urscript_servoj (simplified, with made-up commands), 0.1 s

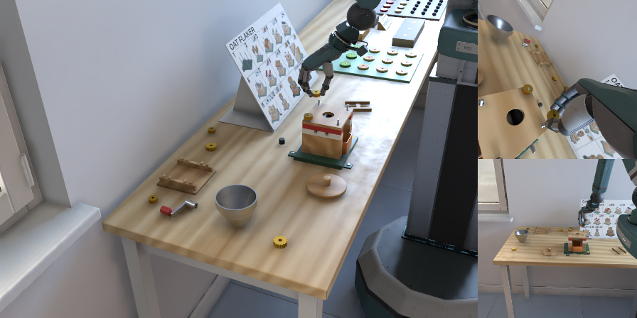R joints 63 33 134 -24 0, 278 -391 162, 1 0 -100, 45 -89 1, 17, tips 15 29 124, 21 61 125, 4 61 125. Torso joints 756. Base. Camera 1603 64 849, -74 -40 -54, -45 89 -5
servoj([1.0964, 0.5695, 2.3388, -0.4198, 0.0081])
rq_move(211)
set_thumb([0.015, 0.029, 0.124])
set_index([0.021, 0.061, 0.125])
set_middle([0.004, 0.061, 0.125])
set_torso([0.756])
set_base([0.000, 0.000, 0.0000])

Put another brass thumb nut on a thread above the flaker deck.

servoj([1.1148, 0.5757, 2.3602, -0.4401, 0.0004])
rq_move(250)
set_thumb([0.016, 0.040, 0.121])
set_index([0.021, 0.054, 0.123])
set_middle([0.004, 0.058, 0.124])
set_base([0.000, 0.000, 0.0002])
